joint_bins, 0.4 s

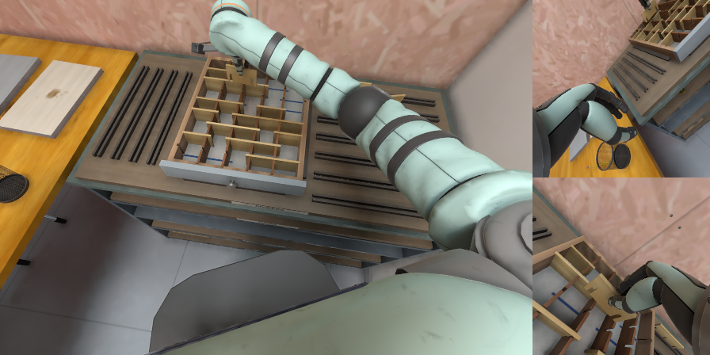R joints 67 22 -41 68 51 -106 100, 659 -117 151, 4 -2 -100, 91 -42 4, 0, tips 15 32 105, 17 46 106, 3 45 105. L joints 26 121 -39 123 122 -27 -3, 403 391 228, 0 0 -100, -90 43 0, 25, tips 13 -20 104, 18 -58 105, 3 -58 105. Torso joints 242. Base. Camera 124 -18 587, 42 -15 -89, -27 -96 4

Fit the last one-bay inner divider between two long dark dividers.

137 110 120 99 114 148 127 0 128 128 128 128 128 128 128 128 128 128 128 129 128 127 128 129 81 128 128 128 128 128 128 128 128 128 128 128 128 128
